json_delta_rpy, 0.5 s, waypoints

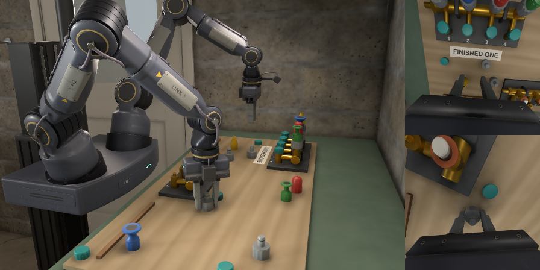R 442 -126 30, 0 0 -100, 86 51 0, 35. L 461 343 145, 0 0 -100, 1 -100 0, 37. Base. Camera 715 -909 447, -32 91 -27, 94 33 -3

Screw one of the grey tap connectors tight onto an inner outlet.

{"right": {"position": {"x": -0.3, "y": 0.8, "z": 6.9}, "rotation": {"roll": 0.1, "pitch": -0.1, "yaw": 1.7}, "grip": 0.21}, "left": {"position": {"x": 0.1, "y": 0.0, "z": -0.2}}, "base": {"forward": -0.1, "left": 0.1, "turn_left": 0.0}}
